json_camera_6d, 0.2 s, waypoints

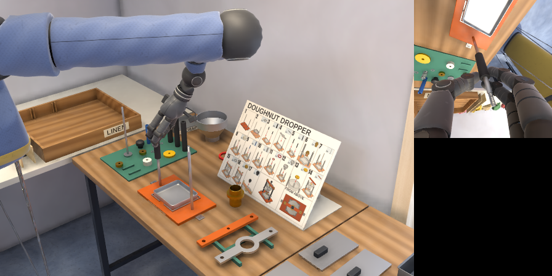R -174 0 1755, -50 76 42, -42 21 -89, 7, tips 0 -17 177, 15 18 179, -15 7 175. Base. Camera 1036, -3 -88 -48
{"arm": {"position": [-0.174, 0.000, 1.755], "rotation": [0.760, 0.615, -0.210, -0.415, 0.211, -0.885], "gripper": 0.007, "thumb": [0.000, -0.017, 0.177], "index": [0.015, 0.018, 0.179], "middle": [-0.015, 0.007, 0.175]}, "base": [0.000, 0.000, 0.000]}

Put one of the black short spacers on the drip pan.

{"arm": {"position": [-0.172, 0.046, 1.781], "rotation": [0.761, 0.613, -0.210, -0.419, 0.217, -0.882], "gripper": 0.000, "thumb": [0.000, -0.011, 0.175], "index": [0.015, 0.007, 0.175], "middle": [-0.015, 0.009, 0.176]}, "base": [0.000, 0.000, 0.000]}
